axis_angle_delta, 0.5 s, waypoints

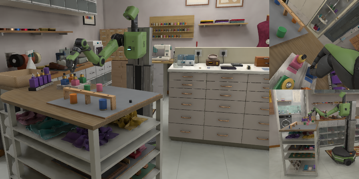R 712 -222 1013, 3 -13 -99, 100 -6 4, 2, tips 15 34 124, 16 59 125, 7 44 65, -10 38 61. Base. Camera 2103 766 1260, -91 -33 -24, -34 94 -2

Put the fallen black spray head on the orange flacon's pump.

position: 0.0 0.1 0.9; rotation: -0.83 0.27 -0.49 0.2; gripper: 0.0; thumb: 0.2 1.3 -0.4; index: 0.2 -1.2 -0.4; middle: 0.0 0.0 0.0; ring: 0.0 0.0 0.0
base: 0.0 0.0 0.0
